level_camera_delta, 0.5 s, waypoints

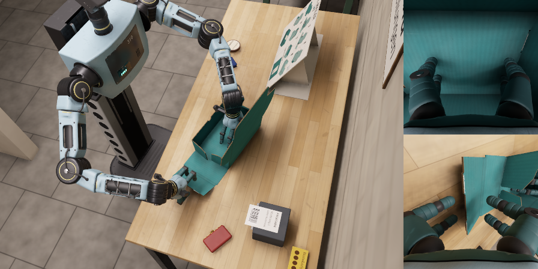R -181 1282 603, 36 80 49, 47 -60 65, 47, tips 19 -32 115, 19 32 116, -19 32 116, -19 -31 115. L 3 1304 843, 0 100 0, 58 0 81, 112, tips 19 66 131, 19 -66 131, -19 -66 131, -19 66 131. Base. Camera 2119, -9 84 54, 99 10 0

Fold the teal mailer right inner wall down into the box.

R542503556502500499499t500499500i500500499m500500499r500500500 L498509499501500501500t501496501i500498499m500499500r500494502 B500500500
